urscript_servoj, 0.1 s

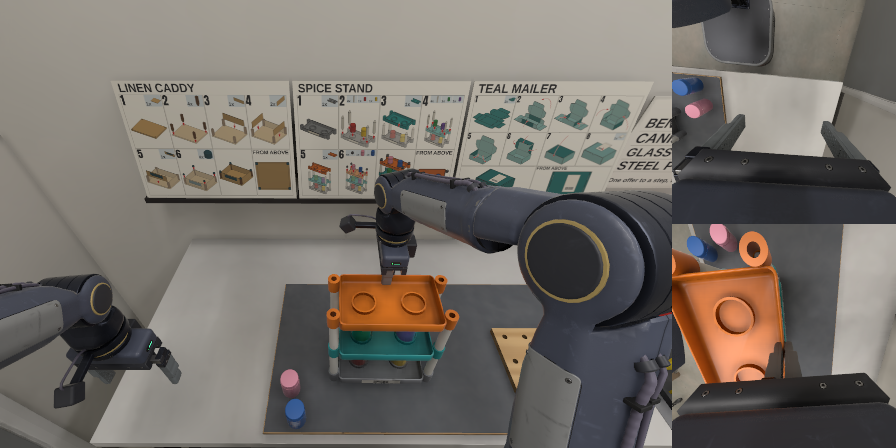R joints -33 34 -20 88 -9 65 111, 485 -107 262, 0 0 -100, 100 -1 0, 3. L joints -9 -1 -30 124 -25 52 -7, 298 348 217, 0 0 -100, 0 100 0, 110. Torso joints 585. Base. Head 0 41. Camera 57 1 787, 75 0 -66, 0 -100 0
servoj([-0.5702, 0.5849, -0.3443, 1.5435, -0.1652, 1.1426, 1.9292]) # right
rq_move(249) # right
servoj([-0.1555, -0.0217, -0.5275, 2.1679, -0.4324, 0.9071, -0.1180]) # left
rq_move(0) # left
set_torso([0.585])
set_base([0.000, 0.000, 0.0000])
set_head([0.0009, 0.7160])

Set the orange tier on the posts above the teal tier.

servoj([-0.5714, 0.5837, -0.3453, 1.5488, -0.1671, 1.1342, 1.9312]) # right
rq_move(255) # right
servoj([-0.1555, -0.0209, -0.5276, 2.1674, -0.4320, 0.9071, -0.1183]) # left
set_head([-0.0019, 0.7172])
